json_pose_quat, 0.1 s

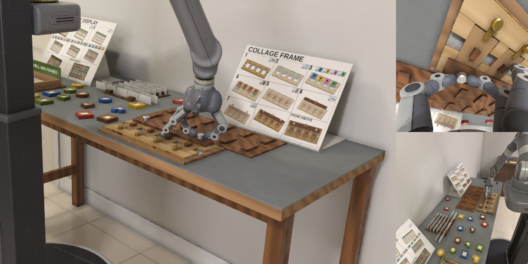R 268 -463 37, 21 12 -97, -26 96 6, 20, tips 0 -24 157, 30 110 168, 0 20 160, -30 109 168. Base. Camera -1017 -1186 539, 82 47 -32, 51 -86 6
{"arm": {"position": [0.268, -0.463, 0.037], "rotation": [0.111, -0.129, 0.984, 0.046], "gripper": 0.020, "thumb": [0.000, -0.024, 0.157], "index": [0.030, 0.110, 0.168], "middle": [0.000, 0.020, 0.160], "ring": [-0.030, 0.109, 0.168]}, "base": [0.000, 0.000, 0.000]}

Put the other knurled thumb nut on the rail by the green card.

{"arm": {"position": [0.268, -0.461, 0.035], "rotation": [0.062, -0.132, 0.988, 0.043], "gripper": 0.005, "thumb": [0.000, -0.021, 0.157], "middle": [0.000, 0.016, 0.159]}}
